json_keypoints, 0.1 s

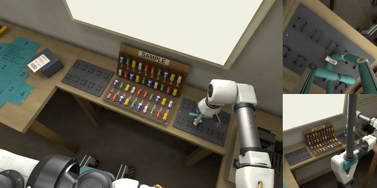R 455 -509 14, 0 0 -100, 6 100 0, 38, tips 0 53 154, 10 5 199, -11 5 199. Base. Camera 95 -335 873, 45 13 -88, 24 -97 -2
{"arm": {"points": [454.8, -509.3, 133.8, 453.1, -537.8, 13.7, 456.9, -479.7, 13.9], "thumb": [0.0, 53.1, 154.3], "index": [10.2, 4.7, 199.0], "middle": [-11.2, 5.0, 198.9]}, "base": [0.0, 0.0, 0.000]}

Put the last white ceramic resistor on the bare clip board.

{"arm": {"points": [455.0, -509.2, 143.4, 453.8, -530.3, 23.3, 456.6, -487.1, 23.5], "thumb": [0.0, 53.1, 154.2], "index": [-0.6, 2.9, 195.7], "middle": [0.7, 3.4, 194.8]}, "base": [0.1, -0.1, 0.000]}
